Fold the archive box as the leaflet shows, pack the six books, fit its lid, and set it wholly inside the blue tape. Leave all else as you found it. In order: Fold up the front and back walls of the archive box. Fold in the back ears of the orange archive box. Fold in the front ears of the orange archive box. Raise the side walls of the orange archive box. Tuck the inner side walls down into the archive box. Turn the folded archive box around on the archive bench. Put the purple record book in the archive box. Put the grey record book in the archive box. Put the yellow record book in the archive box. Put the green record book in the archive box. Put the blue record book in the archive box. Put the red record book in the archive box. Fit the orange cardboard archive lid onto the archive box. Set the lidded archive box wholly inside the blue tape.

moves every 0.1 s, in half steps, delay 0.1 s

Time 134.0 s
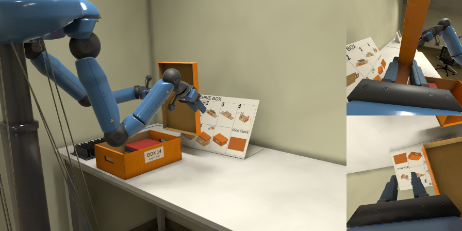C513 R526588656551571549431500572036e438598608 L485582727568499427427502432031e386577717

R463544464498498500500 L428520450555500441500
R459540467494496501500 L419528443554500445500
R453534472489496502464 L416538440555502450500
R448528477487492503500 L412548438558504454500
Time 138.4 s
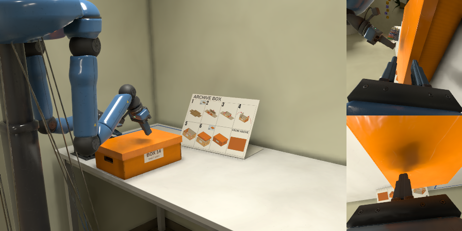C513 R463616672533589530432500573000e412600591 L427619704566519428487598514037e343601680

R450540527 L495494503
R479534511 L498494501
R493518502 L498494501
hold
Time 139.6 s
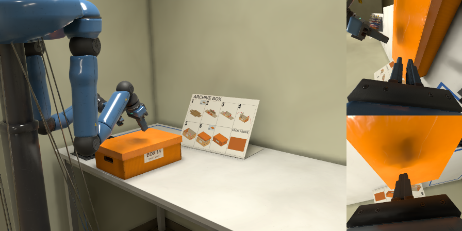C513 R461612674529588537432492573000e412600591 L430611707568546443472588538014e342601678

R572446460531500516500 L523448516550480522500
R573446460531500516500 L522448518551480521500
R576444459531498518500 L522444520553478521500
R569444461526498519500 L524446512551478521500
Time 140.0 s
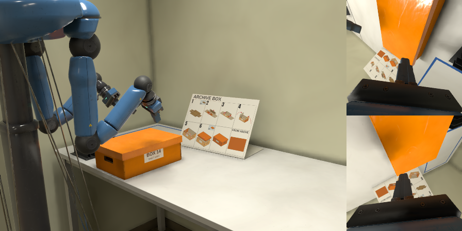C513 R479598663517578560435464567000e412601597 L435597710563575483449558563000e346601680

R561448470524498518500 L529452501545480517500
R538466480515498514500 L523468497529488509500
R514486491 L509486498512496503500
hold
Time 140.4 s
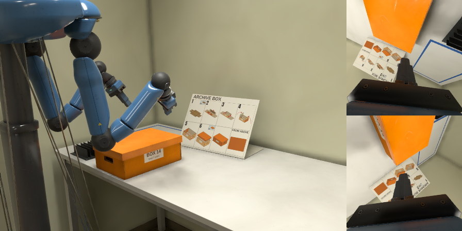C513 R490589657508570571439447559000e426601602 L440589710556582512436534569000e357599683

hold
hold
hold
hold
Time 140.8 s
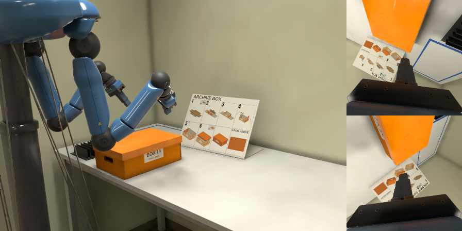C513 R489589657508570571439447559000e427600603 L440588711556582512436534569000e357599683

L502500499
hold
L500500500
hold
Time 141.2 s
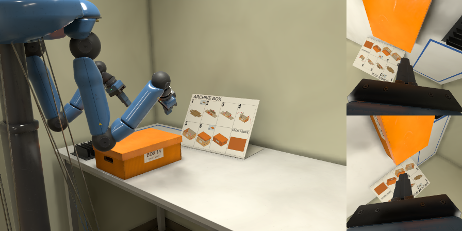C513 R490589657508570571439447559000e427601602 L440589710556582512436533569000e357599683

hold
B500501499
B499506497
B499511494
B499511494
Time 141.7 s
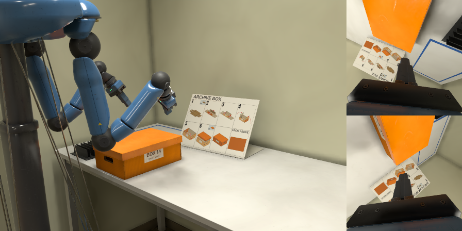C513 R490589657508570571439447559000e426601603 L440589710556582512436533570000e357599683

hold
hold
R505502495502500500500
hold
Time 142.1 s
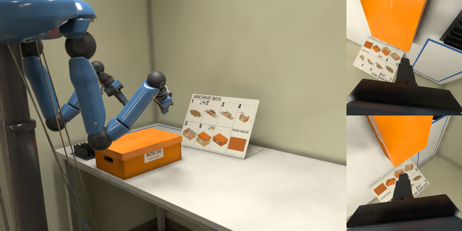C513 R486588658509570570439448560000e423601604 L437589712557582511437534570000e355599685

hold
hold
hold
hold
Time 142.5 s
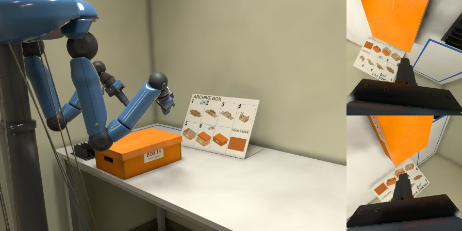C513 R487589657509570571440447559000e423601604 L439589711556582511437533570000e355599685

hold
R502500499
R500504498 L500502498
R498514500e500514500 L500514500e500514500
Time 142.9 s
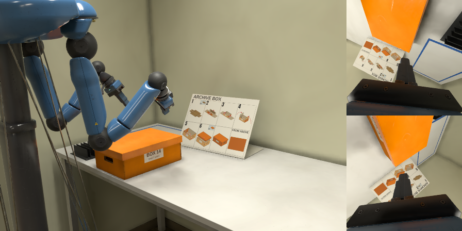C513 R487589658509570571440447560000e423601604 L438589712556582511437534570000e355599685

R498528501e502530500 L498528501e502530500
R500540502e500540500 L498542501e498540500
R502550500e492542498 L502550500e491542496
R500548498e494540499 L502548499e495542497
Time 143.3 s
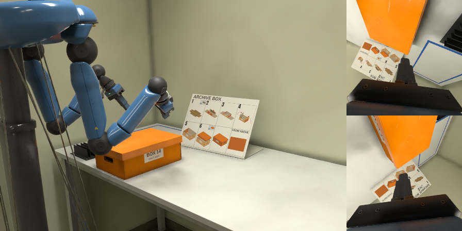C513 R487595658509570571440447560000e423606604 L438595712556582511437534570000e354605685

R500542498e498540500 L500542498e498540500
R500536500e502540500 L498536500e502540500
R500538500e500540500 L498538501e500540500
R500538500e502540500 L500536502e502540500
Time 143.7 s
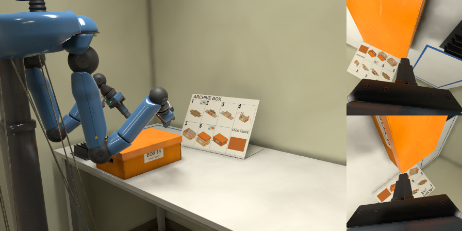C513 R487605657509570571440447559000e422615604 L438605711556582511437533570000e354614684

R500538500e502540500 L502538500e504540501
R500530500e508540502 L500530498e509538504
R500516500e510528502 L500516500e509528504
L500504500
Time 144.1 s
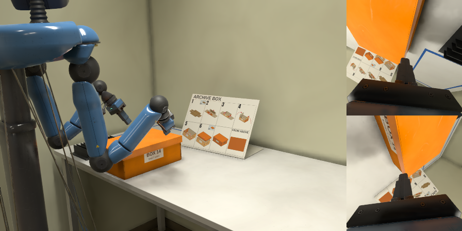C513 R487613657509570571440447560000e422624604 L438613712556582511437534570000e354623685

hold
hold
hold
R498510500 L500510500
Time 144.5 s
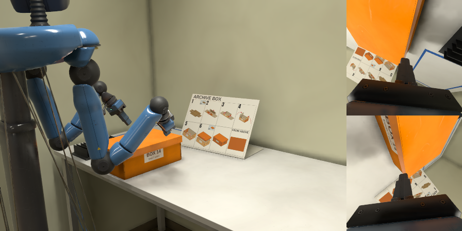C513 R487613657509570571439447559000e423625604 L438613712556582511437534570000e355624685

R498554501497500503500 L497554503
R497600503494500507500 L495600505
R495622505492500508500 L493622504
R493616504492498506500 L491616504
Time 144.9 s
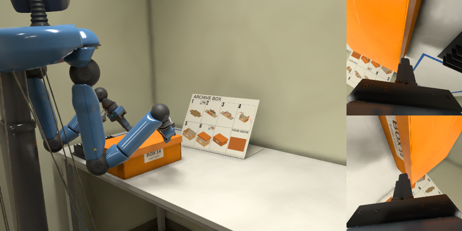C513 R487625658507571570441447560000e417626603 L438625712556582511437533570000e347625682

R496572501495500505500 L493572502
R498524500498500501500 L498524501500498500500
hold
R500500500
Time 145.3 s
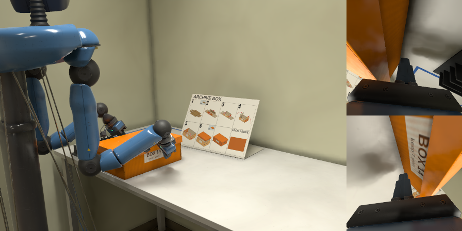C513 R486641658503574567443447562000e411626601 L437641713556582511437533570000e337626678

L500500500
hold
hold
R500498502 L498500501
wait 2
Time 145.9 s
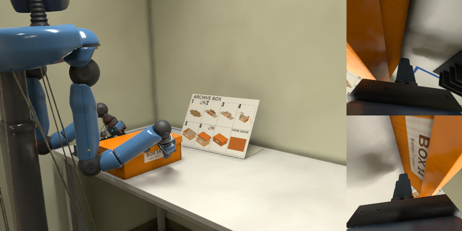C513 R486641659504574567442447562000e411626601 L437641713556582511437533570000e337626678

hold
R490500514 L516500485
R479500528 L529500472
R477500527 L527498474
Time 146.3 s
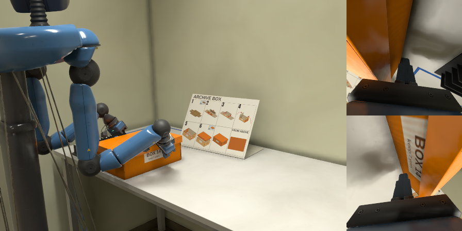C513 R485641660504574567442447562000e411626601 L438641712556582511437533570000e338626678

R483498519 L517498481
R484498517 L514498483
R481498518 L517498481499502498500
R483492519 L514492483
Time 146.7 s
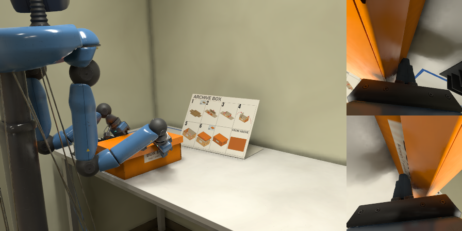C513 R482641663505575566442448563000e409625600 L442641708555583513436532570000e340626679

R483482519 L514482485
R482460522 L513460491
R481442526 L513440497
R478436530 L511432498
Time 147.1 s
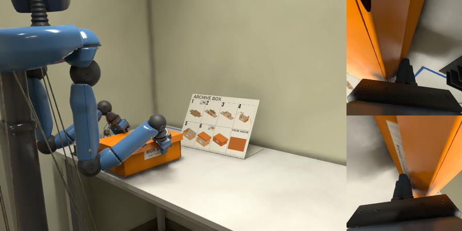C513 R482636665506576564442450565000e410626601 L441637709553584513435530570000e342626680

R480438532 L510432500
R479442534 L512436503
R477446542 L509444513
R471462569 L503460538
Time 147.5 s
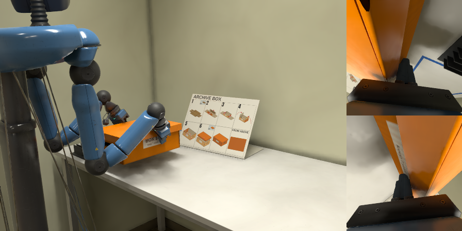C513 R481625669506576564442450565000e417626603 L440625713553584513435530570000e349625683

R464478596 L497476565
R459488611 L493486581
R458490615 L493490587
R462490614 L496492585
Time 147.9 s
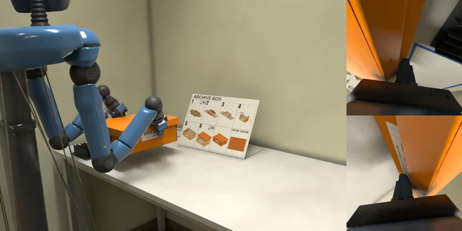C513 R478622687507577564442451565000e423625608 L437622731553584512435531570000e354624688

R464488613 L500490584
R470488614 L504490583
R474488617 L511490583
R479486619 L517490582
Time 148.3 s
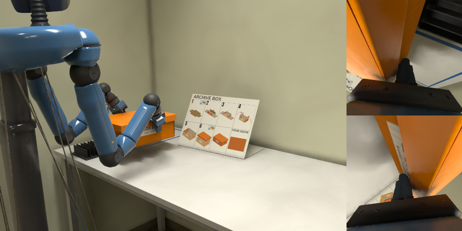C513 R475622708507577564442451565000e429623619 L434622753553584512435531570000e358621698

R486486618 L523490584
R490486619 L529490583
R490486617 L532490580
R490484617 L532488580
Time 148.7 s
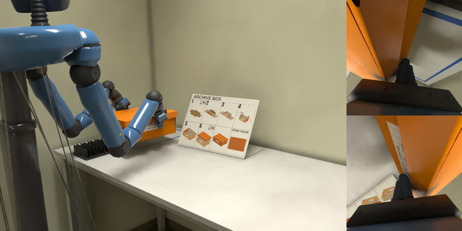C513 R477623731506577564442451565000e435618633 L437622775553584512435531570000e364615711

R490482619 L532488580
R489482621 L534488578
R487482620 L534488578
R487480620 L536488579498502491500
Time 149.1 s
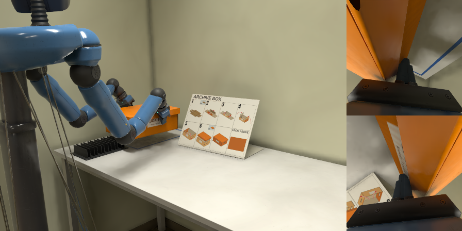C513 R481623753506577563442451565000e440609648 L440622797553584513435530570000e369606726

R486480618 L535488574
R484482609 L535494566
R481490596 L535502552
R479506569 L531516526
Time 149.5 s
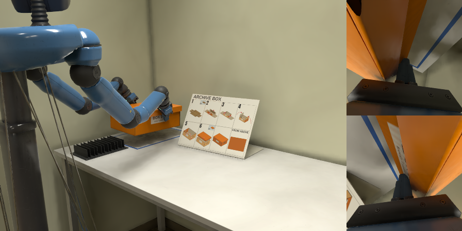C513 R484625774506577563442451565000e445594663 L443623818553584513435530569000e373592740

R475518545 L528530503
R473526535 L527538490
R475526535 L528538488
R473528535 L528542488
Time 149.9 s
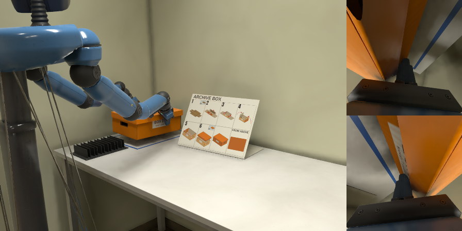C513 R485632779506577564442451565000e446587669 L444630824553584513435530569000e375585745

R474524533 L528540488
R473508528 L525524483
R472498520 L525510475
R471498518 L525504473
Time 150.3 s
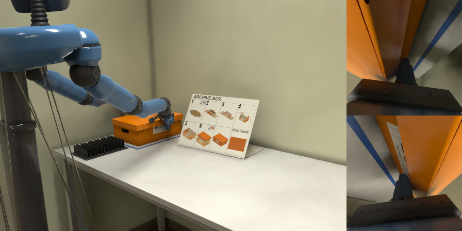C513 R485641782506576564442450564000e448581673 L445639826554583514435530570000e375581748

R471502518 L527504474
hold
hold
hold
R485502503 L515498489499504498500
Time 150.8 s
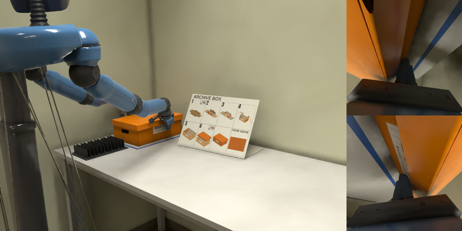C513 R485641782506576565442450564000e448580673 L444640826554583514435530570000e375580748

R498500489 L501496502502504500500
R509494480 L493486513507502504500
R516478475 L486472517511500507500
R517440481497500497500 L487436511508500508500
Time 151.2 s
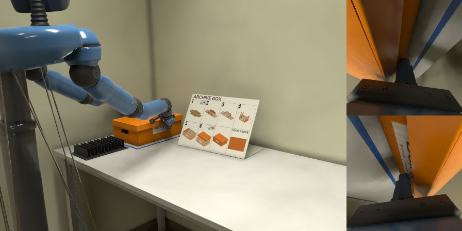C513 R486640780504575566442448563000e448585670 L444640828552584516435526572000e376580748

R508406492492500492500 L493404504507500506500
R501392494488500489500 L495390497507500506500
R497398489489500487500 L491396487507498506500
R484418471489500485500 L481420467508498502500
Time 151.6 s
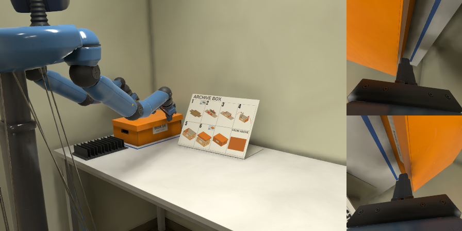C513 R488626777507577564440452564000e448586669 L442625829548585521434519573000e376582747

R471440452490502483500 L469446443508500500500
R456456436491502479500 L461462425511500498500
R445468423491502477540 L453470413513500497540
R438474415492504475540 L449476405513500497540
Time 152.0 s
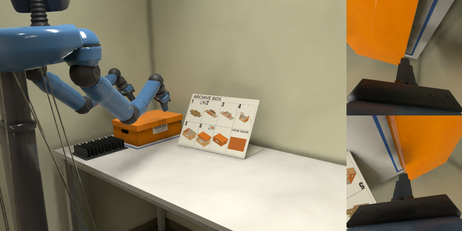C513 R482609768519580557435467568000e442592667 L436608818547584528433512573000e372593739

R439474413492504475540 L449476403513500497540
R439472413492502475540 L451476404513500497540
R439472413492502475540 L450476401513500497540
R439474413490504475540 L450476401515498497540
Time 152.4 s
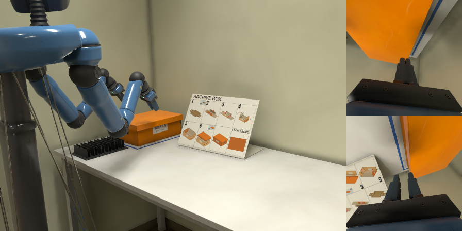C513 R468603749534578552431483571029e430605658 L424602798549579538433506574009e365609724

R439474413490504475526 L449476403515498497540
R455480438492504482500 L463482431509500498532
R482492473 L484494471
hold
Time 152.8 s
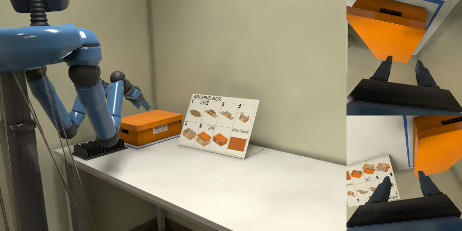C513 R456597733548574547432499573070e421611651 L414597779550573546432500574066e358617710

L503504503
hold
R499498498
hold
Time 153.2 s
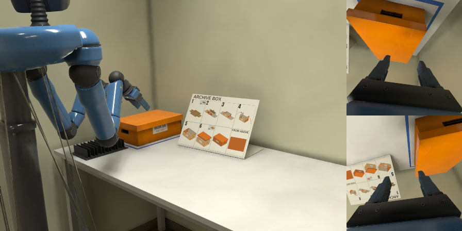C513 R456598732549575545432500573070e420611651 L414598778550574545432501574070e358617710

R497498495 L499496498
R499498498 L499498498
hold
hold
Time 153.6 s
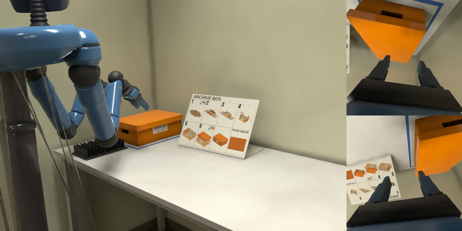C513 R455597732549574545432500573070e420611650 L413597778550574545433501574070e358617710

L500498500
hold
hold
hold
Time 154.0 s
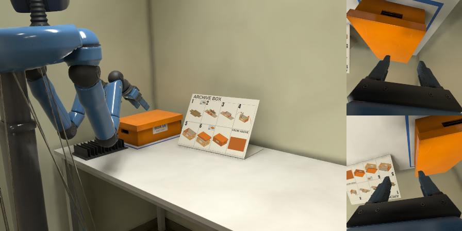C513 R455597732549574545432500573070e420611651 L413597778550574545433501574070e358617710

hold
hold
hold
hold
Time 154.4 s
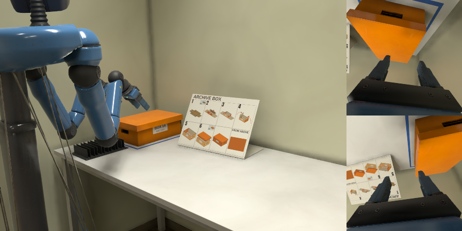C513 R455597732549575545432500573070e420611651 L413597778550574545433501574070e358617710

done
